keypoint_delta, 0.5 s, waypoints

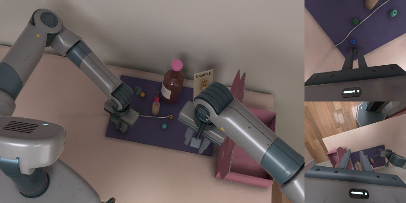R 189 994 405, 0 100 0, -83 0 55, 36. L -34 1382 628, 0 100 0, 84 0 -55, 16. Base. Camera 1411, 6 88 48, 100 -7 0

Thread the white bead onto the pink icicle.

R500500500 L534395522496499502503499497 B500500500
